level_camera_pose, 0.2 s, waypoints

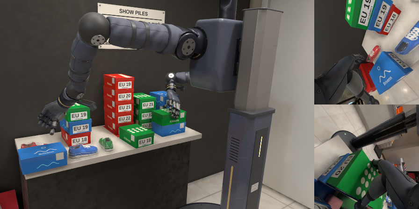R 84 394 1421, -39 91 -15, 53 9 -84, 96, tips 15 -20 119, 21 115 119, 4 112 122, -12 112 119, -27 100 105. L -435 361 980, -43 82 -38, 53 -11 -84, 96, tips 15 25 115, 21 -119 116, 4 -119 117, -13 -120 114, -28 -114 95. Base. Camera 508, 1 23 97, 100 -4 0
R521598605461591485553509416096t500500500i500500500m500500500r500500500l500500500 L391590495457582462553489416096t500500500i500500500m500500500r500500500l500500500 B500500500

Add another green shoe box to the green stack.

R521599605461591485553509416096t500498499i500500499m500495503r500495503l500498501 Ll499498498
